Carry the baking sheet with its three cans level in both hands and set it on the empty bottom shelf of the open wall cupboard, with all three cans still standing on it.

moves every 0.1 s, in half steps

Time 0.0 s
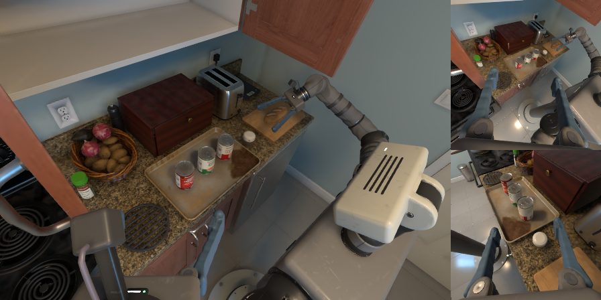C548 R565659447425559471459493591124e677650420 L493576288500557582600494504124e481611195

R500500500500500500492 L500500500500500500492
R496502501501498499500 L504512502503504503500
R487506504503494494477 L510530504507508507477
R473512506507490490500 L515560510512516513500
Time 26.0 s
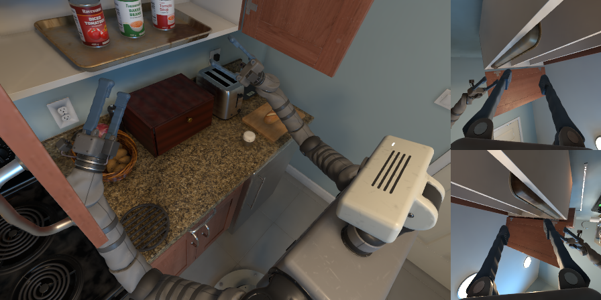C548 R510585439421443477445582483088e619671425 L446585371517443580487418444079e471687285

R573584472501498501540 L533584430501502501540
R557578482501498501527e552568465 L523578445501502501534
R540564490e535554467 L512564461
R524542494e518536478 L508542476
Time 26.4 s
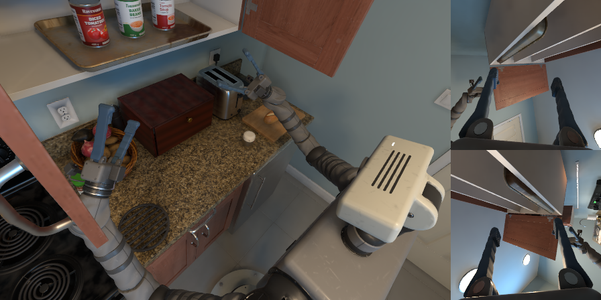C548 R518596437422443476445582483124e629682420 L450596363518443580487418444124e478698277

R511522498
hold
hold
hold
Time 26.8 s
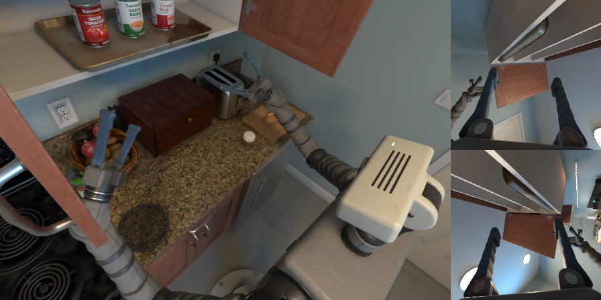C548 R519598436422443476445582483124e630684419 L450598362518442580487418444124e480700275

hold
hold
hold
hold
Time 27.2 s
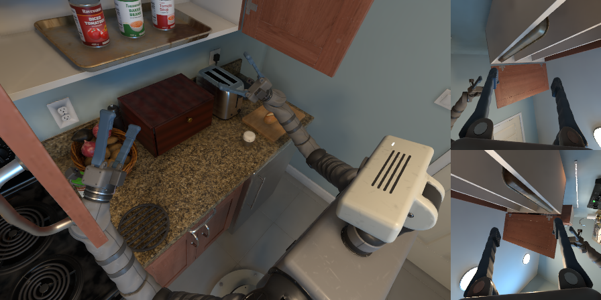C548 R519598436422443476445582483124e630684419 L450598362518442580487418444124e480700275

hold
hold
hold
hold
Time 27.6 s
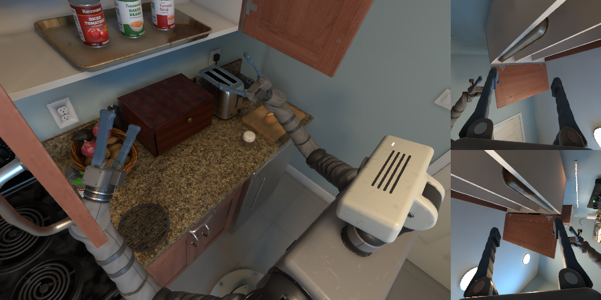C548 R519598436422443476445582483124e630684419 L450598362518442580487418444124e480700275

done
